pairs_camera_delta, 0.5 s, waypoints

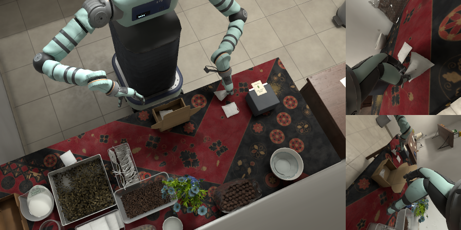R -178 -49 1467, 11 62 78, 99 -17 0, 81, tips 13 -10 103, 18 89 104, 3 90 105. L 274 -119 1716, 17 30 94, -37 -86 35, 0, tips 13 -32 103, 17 -45 105, 4 -44 105. Base. Camera 2318, 4 -35 -94

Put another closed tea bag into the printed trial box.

R: position x=+0 y=+0 z=+0 thumb thumb_x=+0 thumb_y=+0 thumb_z=+0 index index_x=+0 index_y=+0 index_z=+0 middle middle_x=+0 middle_y=+0 middle_z=+0 | L: position x=-27 y=-19 z=-79 rotation rx=-0.1 ry=+0.0 rz=+0.0 thumb thumb_x=+0 thumb_y=-1 thumb_z=+0 index index_x=+0 index_y=+3 index_z=-1 middle middle_x=-1 middle_y=+1 middle_z=-1 | base forward=+0 left=+0 turn_left=+0.0
